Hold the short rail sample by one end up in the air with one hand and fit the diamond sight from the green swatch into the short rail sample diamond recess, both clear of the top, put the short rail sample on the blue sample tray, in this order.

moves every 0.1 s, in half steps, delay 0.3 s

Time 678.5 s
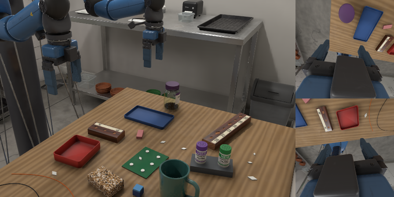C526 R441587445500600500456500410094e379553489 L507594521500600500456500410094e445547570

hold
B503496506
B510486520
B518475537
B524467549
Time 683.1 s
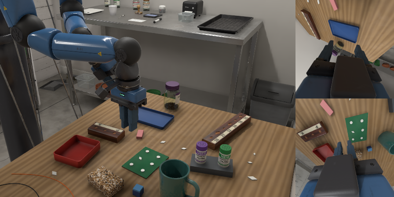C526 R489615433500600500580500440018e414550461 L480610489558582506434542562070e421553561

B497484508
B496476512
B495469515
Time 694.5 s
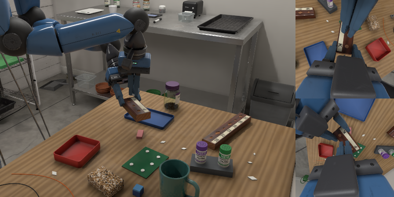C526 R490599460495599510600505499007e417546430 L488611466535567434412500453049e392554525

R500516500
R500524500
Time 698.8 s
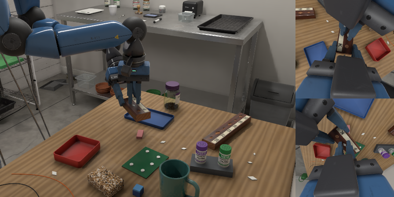C526 R491605458499600502600501499014e416546430 L488611466535567434412500453049e392554525

hold
R493484480
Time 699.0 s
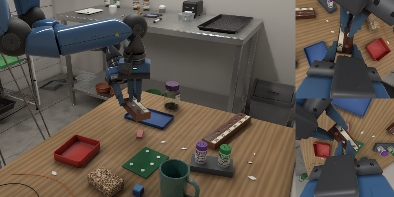C526 R492604457499600502600501499014e417546430 L488611466535567434412500453049e392554525

R484472462 L501500503500498500500
R480476462 L503506516500490500500
R480486473 L506512534500480500500
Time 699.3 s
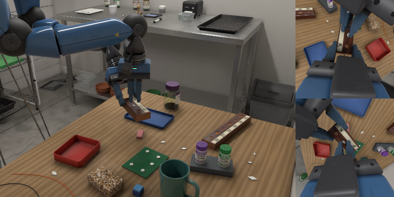C526 R491603457499600502600501500014e416547429 L488611466535567434412500453049e392554525

R488494487 L514518559500466500500
L519526580500454500500
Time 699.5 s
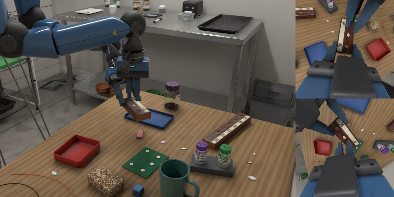C526 R490601453499600502600501499014e414548428 L488611466535567434412500453049e392554525

L520532589499450497500
L520534589501450498500
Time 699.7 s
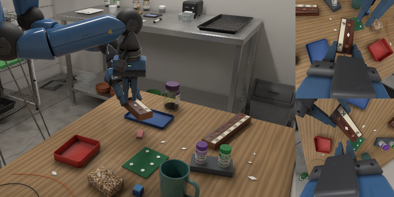C526 R488599450499600502600501499014e412548427 L489612470540567437415500447049e390554525

L515536572500458500500
L511536551500470500500
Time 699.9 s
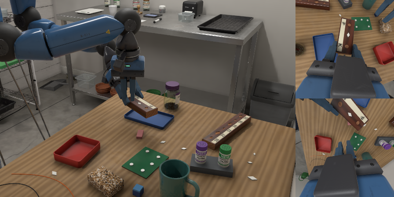C526 R487599449499600502600501499014e411549427 L491616481552567447429500429049e385554526

L505530527502484501500
L503520510500494500500
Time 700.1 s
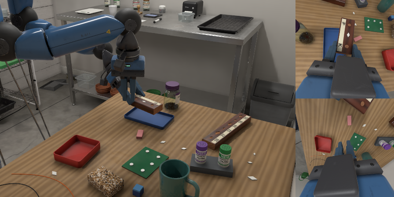C526 R487599450499600502600501499014e412549427 L493619488560566455440500420049e383554527

L501510503501498498500
hold
